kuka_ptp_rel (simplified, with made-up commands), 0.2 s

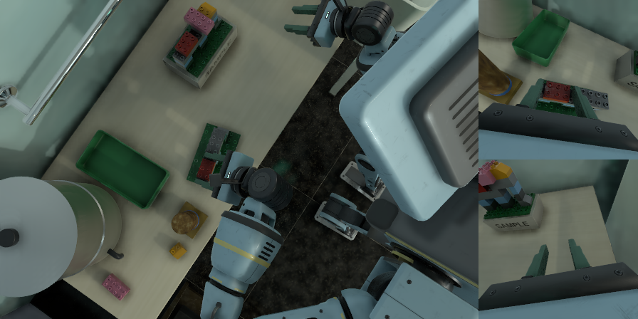R joints 40 -10 -2 129 0 -83 167, 549 -186 81, 80 15 -58, 18 -98 0, 41. L joints 114 54 -99 134 -153 89 100, 518 248 92, 71 19 -68, 26 -97 0, 56. Torso joints 311. Base. Camera 409 249 1014, 6 -7 -100, -83 -56 -1

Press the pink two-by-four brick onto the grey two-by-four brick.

L: PTP_REL {A1 1.93, A2 1.59, A3 2.03, A4 1.19, A5 3.12, A6 0.27, A7 -2.09}
L: GRIP(55.0)
